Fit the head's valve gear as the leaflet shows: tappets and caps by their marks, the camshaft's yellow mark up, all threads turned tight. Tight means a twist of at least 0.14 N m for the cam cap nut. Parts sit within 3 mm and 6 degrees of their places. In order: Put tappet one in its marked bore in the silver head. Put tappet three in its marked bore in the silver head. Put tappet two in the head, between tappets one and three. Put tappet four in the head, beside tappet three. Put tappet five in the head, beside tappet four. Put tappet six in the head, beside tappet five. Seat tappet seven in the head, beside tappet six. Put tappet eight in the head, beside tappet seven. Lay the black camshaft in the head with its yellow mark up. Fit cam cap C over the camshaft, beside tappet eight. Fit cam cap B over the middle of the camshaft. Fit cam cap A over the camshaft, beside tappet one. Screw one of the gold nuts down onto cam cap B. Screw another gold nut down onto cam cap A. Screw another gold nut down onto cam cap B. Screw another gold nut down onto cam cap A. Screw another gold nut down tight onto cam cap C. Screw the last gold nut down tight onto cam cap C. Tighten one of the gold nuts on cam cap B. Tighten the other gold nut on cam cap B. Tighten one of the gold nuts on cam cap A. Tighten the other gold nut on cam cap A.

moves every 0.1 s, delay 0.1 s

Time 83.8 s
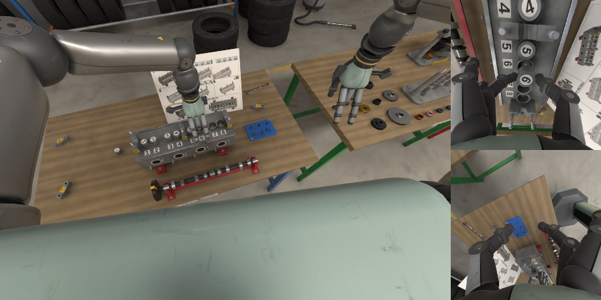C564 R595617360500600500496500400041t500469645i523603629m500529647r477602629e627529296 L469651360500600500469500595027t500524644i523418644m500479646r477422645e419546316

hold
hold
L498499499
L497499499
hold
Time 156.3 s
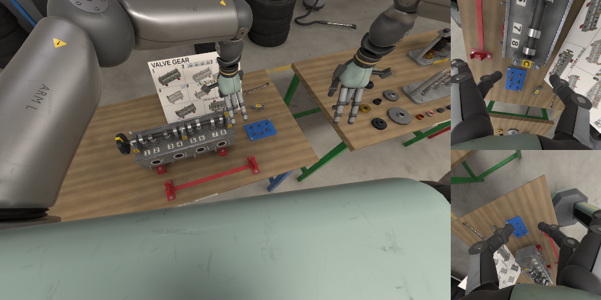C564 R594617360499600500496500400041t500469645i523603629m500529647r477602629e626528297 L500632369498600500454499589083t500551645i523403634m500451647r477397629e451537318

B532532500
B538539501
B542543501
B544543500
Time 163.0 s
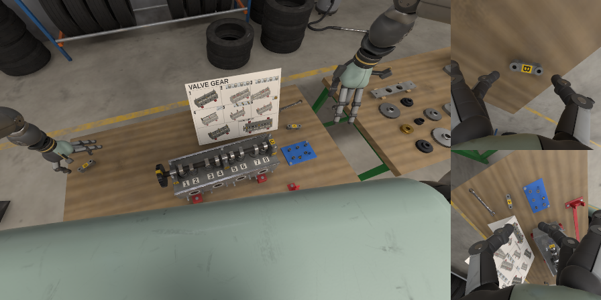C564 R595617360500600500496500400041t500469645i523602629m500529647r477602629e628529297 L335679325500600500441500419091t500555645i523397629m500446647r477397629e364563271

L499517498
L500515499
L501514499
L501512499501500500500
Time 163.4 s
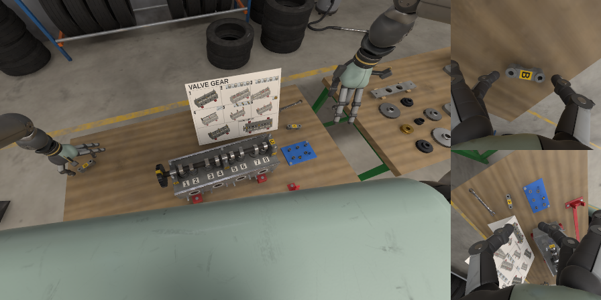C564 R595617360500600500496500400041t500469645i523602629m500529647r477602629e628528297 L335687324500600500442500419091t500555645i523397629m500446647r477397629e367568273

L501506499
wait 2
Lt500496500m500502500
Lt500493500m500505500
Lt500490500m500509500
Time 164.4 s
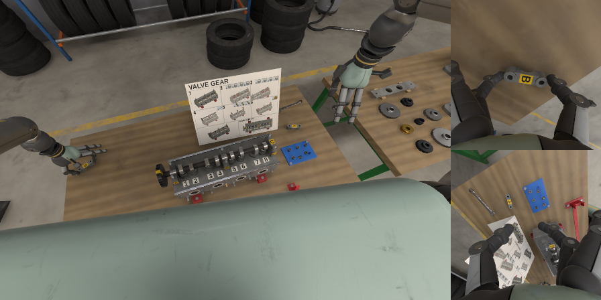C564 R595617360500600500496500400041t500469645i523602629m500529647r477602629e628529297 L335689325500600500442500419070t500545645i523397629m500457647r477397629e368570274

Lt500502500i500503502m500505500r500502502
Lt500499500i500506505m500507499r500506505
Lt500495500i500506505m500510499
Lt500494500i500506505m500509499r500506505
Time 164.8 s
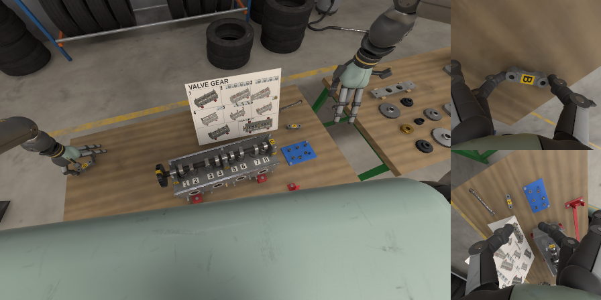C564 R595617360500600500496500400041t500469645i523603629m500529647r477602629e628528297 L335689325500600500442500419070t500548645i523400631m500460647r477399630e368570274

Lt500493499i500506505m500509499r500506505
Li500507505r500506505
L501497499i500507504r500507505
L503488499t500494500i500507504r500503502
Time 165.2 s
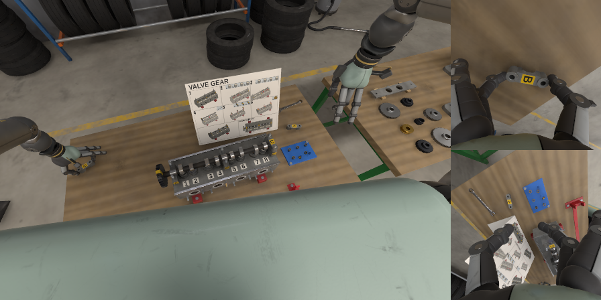C564 R595617360500600500496500400041t500469645i523602629m500529647r477602629e628528297 L335689325500600500442500419067t500547645i523407637m500462646r477406636e368570274

L507478499500501500500i500507504
L516473498500505500500i500505503r500501501
L526473498500510500500i500505503r500502501e489476488
L537472498500514500500
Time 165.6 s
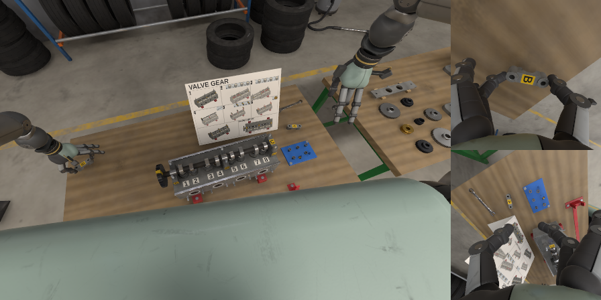C564 R595617360500600500496500400041t500469645i523603629m500529647r477602629e628528297 L339682325500600500439500421067t500547645i523415641m500462646r477409639e364564270

L544472498500516500500r500500499
L547471497499517500500r500502501
L547471497499517500500r500504502
L547472498500517500500r500506503
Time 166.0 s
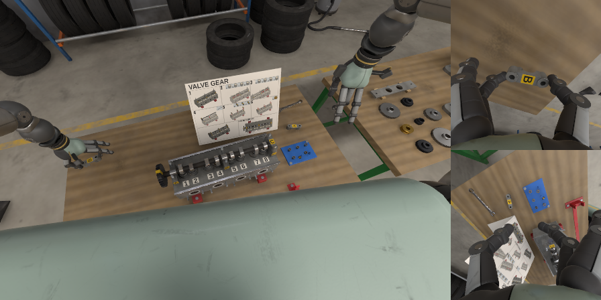C564 R595617360500600500496500400041t500469645i523603629m500529647r477602629e628528297 L359668324500600500420500440067t500547645i523418643m500462646r477412640e359553262

L546472497500517500500
L547471498500517500500e501488505
L546472498499517499500e503489510
L547472498499517499500e503489513
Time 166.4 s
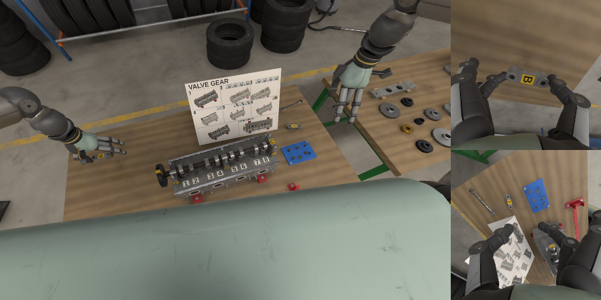C564 R595617360500600500496500400041t500469645i523602629m500529647r477602629e628528297 L377658324499600501409499459067t500547645i523418643m500462646r477417642e359550262

L547472497500517500500e507490514
L547471497500517500500e508490517
L546473497500517499500e509489519
L547475498500517499500
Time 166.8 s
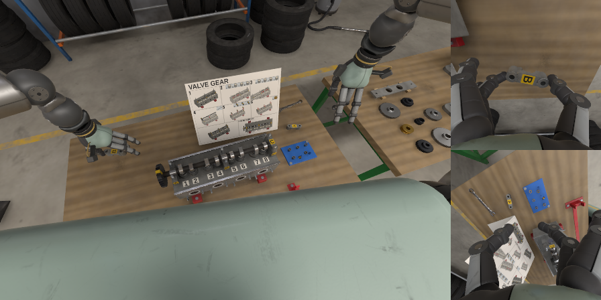C564 R595616360500600500496500400041t500469645i523602629m500529647r477602629e628528297 L397645323499600500401499484067t500547645i523418643m500462646r477417643e361545267

L549478498499518500500e516484530
L551483497499519500500e522480535
L552487497500519500500e526484536
L554491497500519499500e528490536
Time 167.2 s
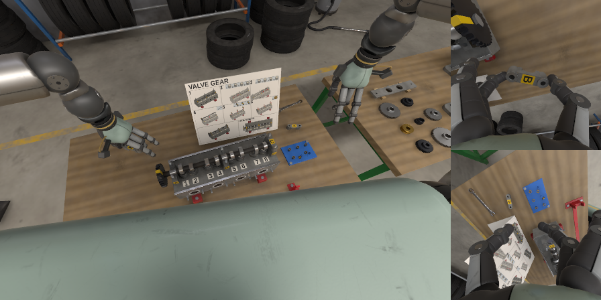C564 R595617360500600500496500400041t500469645i523602629m500529647r477602629e628528297 L418636323499600500401499511067t500547645i523418643m500462646r477417643e367538278

L553495497500518499500e533489537
L553497497500519500500e540486539
L554498497500520500500e544489538
L554499497499520499500e542495533
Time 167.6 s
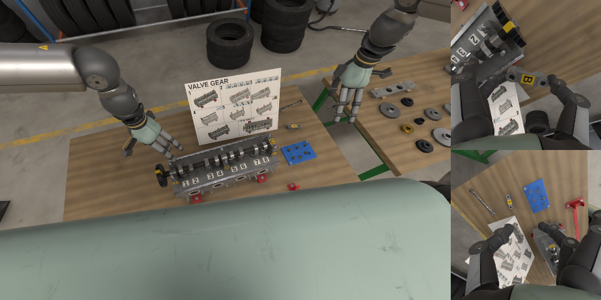C564 R595616360500600500496500400041t500469645i523603629m500529647r477602629e628528297 L442634322499600500408499539067t500547645i523418643m500462646r477417643e381532294

L553499497500519499500e544499530
L553499497500519500500e546499528
L553499497500519500500e548500525
L553499497500520499500e549502521
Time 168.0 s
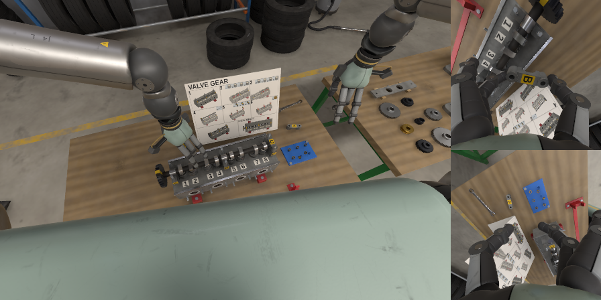C564 R595617360500600500496500400041t500469645i523602629m500529647r477602629e627528297 L465634321499600500423499564067t500547645i523418643m500462646r477417643e401531308

L552499497500520499500e549501517
L549499497500519499500e548498512
L543499497500517500500e543500509
L529503498501511500500e529505506
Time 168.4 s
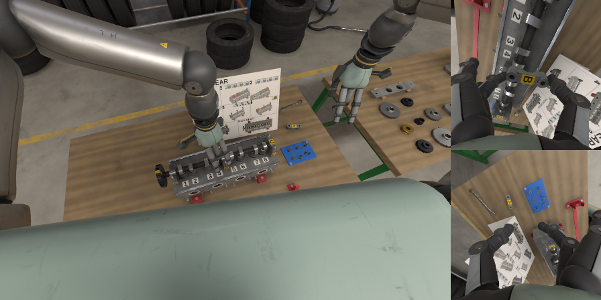C564 R595617360500600500496500400041t500469645i523603629m500529647r477602629e627528297 L488634321500600500446500584067t500547645i523418643m500462646r477417643e423530316

L515508498501505499500e517505503
L505506499e508503501
Le501503501
hold
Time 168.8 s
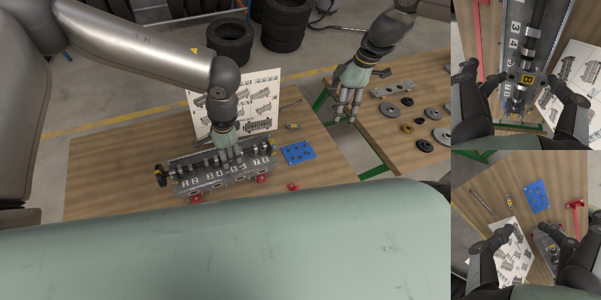C564 R595617360500600500496500400041t500469645i523602629m500529647r477602629e627528297 L497636321500600500455500589067t500547645i523418643m500462646r477417643e431532318

hold
hold
hold
L499499498
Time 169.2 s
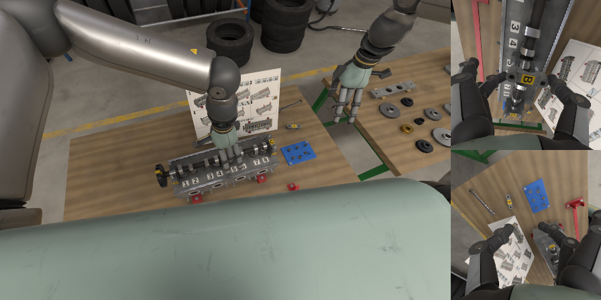C564 R595617360500600500496500400041t500469645i523602629m500529647r477602629e627528297 L497636321500600500455500589067t500547645i523418643m500462646r477417643e431533318

L498499498
hold
hold
hold
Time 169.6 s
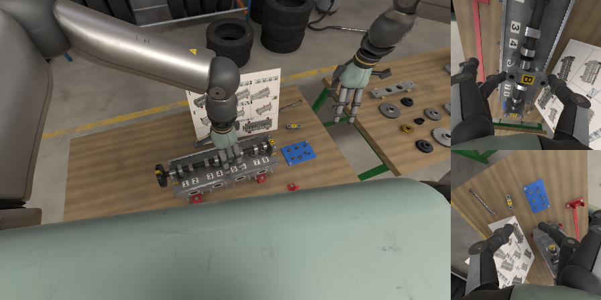C564 R595617360500600500496500400041t500469645i523603629m500529647r477602629e627528297 L497636321500600500455500589067t500547645i523418643m500462646r477417643e431533318

L499500499
L499502498
L500503497499500500500
L500504497
L500504498500499500500
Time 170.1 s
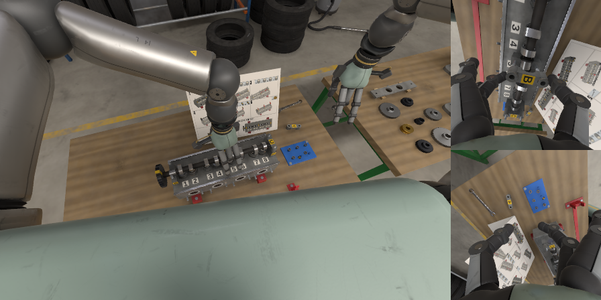C564 R595617360500600500496500400041t500469645i523603629m500529647r477602629e627528297 L497637320500600500455500589067t500547645i523418643m500462646r477417643e431533318

L500504498
L500504498
L499505498
L499505498
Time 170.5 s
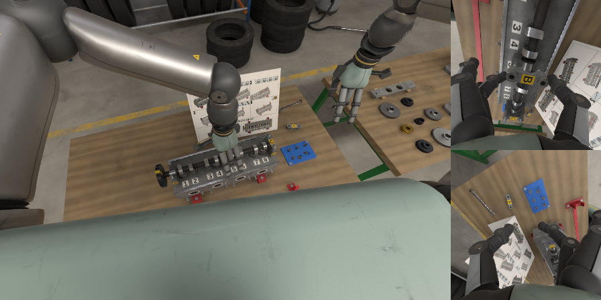C564 R595617360500600500496500400041t500469645i523603629m500529647r477602629e627528297 L498640320500600499454500589067t500547645i523418643m500462646r477417643e432535318

L499504498
L499504499
L499505499
L499505499
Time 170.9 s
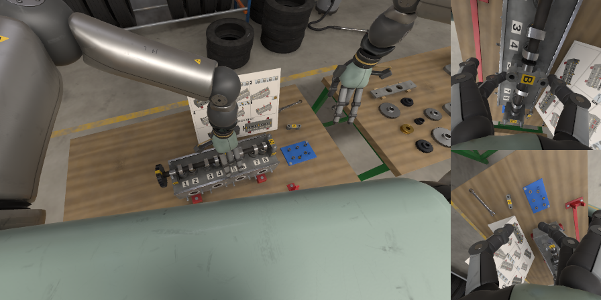C564 R595617360500600500496500400041t500469645i523602629m500529647r477602629e627528297 L498642320500600500454500589067t500547645i523418643m500462646r477417643e432537318

L499504499
L499504499
L499505498
L500505498
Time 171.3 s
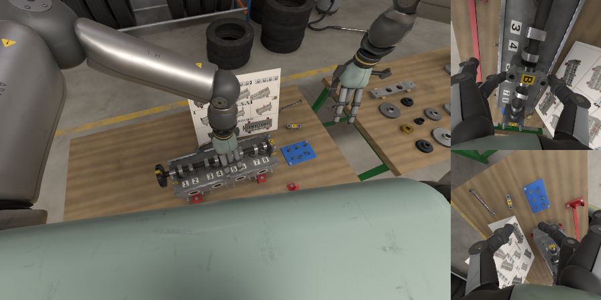C564 R595617360500600500496500400041t500469645i523603629m500529647r477602629e627528297 L497644320500600500454500589067t500547645i523418643m500462646r477417643e433538319

L500505498
L499504499
L499504499
L499504499
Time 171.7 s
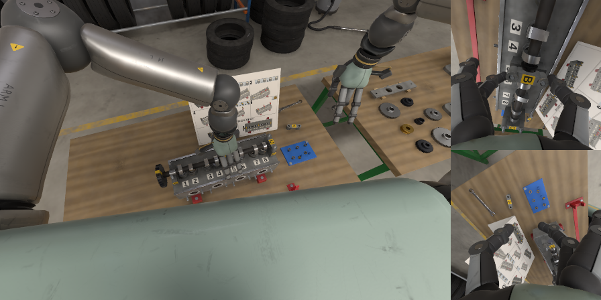C564 R595617360500600500496500400041t500469645i523603629m500529647r477602629e627528297 L498647320500600499454500589067t500547645i523418643m500462646r477417643e433540319

L499505499
L499505499t500496500m500507499
Lt500499500m500502500
Lt500501500m500499500
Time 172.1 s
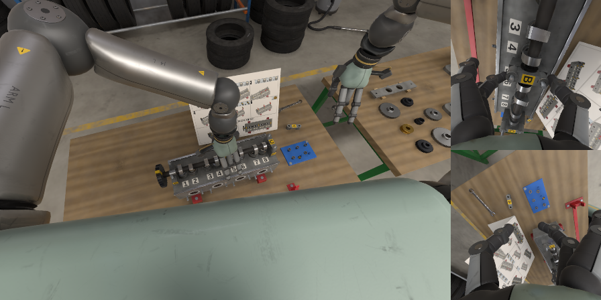C564 R595617360500600500496500400041t500469645i523603629m500529647r477602629e627528297 L498649320500600500454500589067t500547645i523418643m500462646r477417643e434542319

hold
Lt500501500m500499500
Lt500501500m500499500
Lt500503500m500497500
Lt500507500i500493496m500492500r500493496
Lt500506500i500487492m500491500r500488493
Lt500503500i500487491r500487492
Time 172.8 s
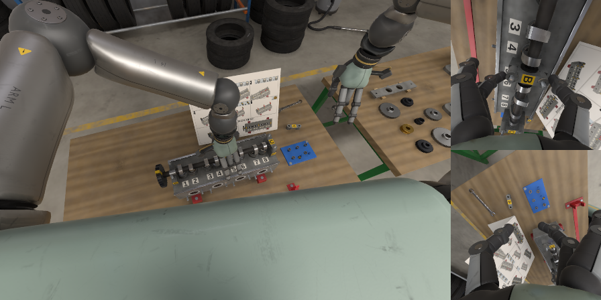C564 R595617360500600500496500400041t500469645i523603629m500529647r477602629e627528297 L498649320500600500454500589075t500550645i523417642m500457646r477416642e433542319

Lt500499500i500488491r500489492
Li500491493r500491493
Lt500498500i500493495
Lr500496496
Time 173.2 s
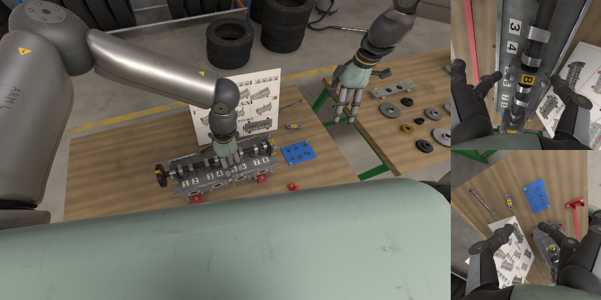C564 R595617360500600500496500400041t500469645i523602629m500529647r477602629e627528297 L498649320500600500454500589084t500553645i523402632m500451646r477402633e433542319

Lr500498498
hold
hold
L499491499
L499482499
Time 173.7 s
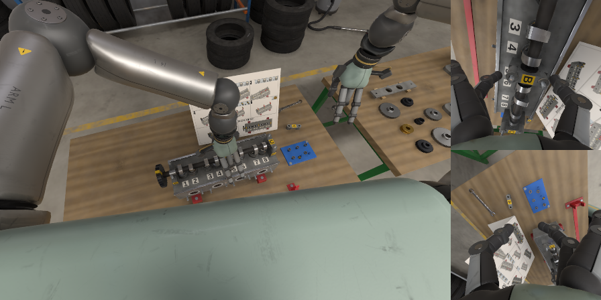C564 R595617360500600500496500400041t500469645i523603629m500529647r477602629e627528297 L498649320500600500454500589083t500552645i523398629m500451646r477398629e433542319

L499474499e496482498
L499472498e497479497
L499475498
L499481499
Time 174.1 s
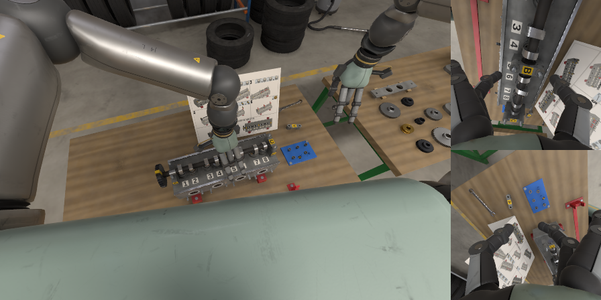C564 R595616360500600500496500400041t500469645i523603629m500529647r477602629e627528297 L498639320500600500454500589083t500552645i523398630m500451646r477398629e432534318

L499490499
L499497499
L499499499
hold
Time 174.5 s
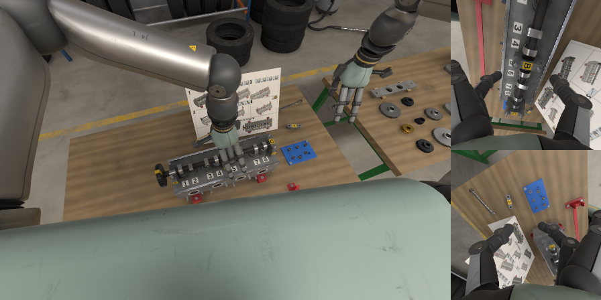C564 R595616360500600500496500400041t500469645i523603629m500529647r477602629e627528297 L497634320500600500454500589083t500552645i523398630m500451646r477398629e431531317

B500500501
B497497508
B491492520
B485486535
L500499497500500500500 B480480548
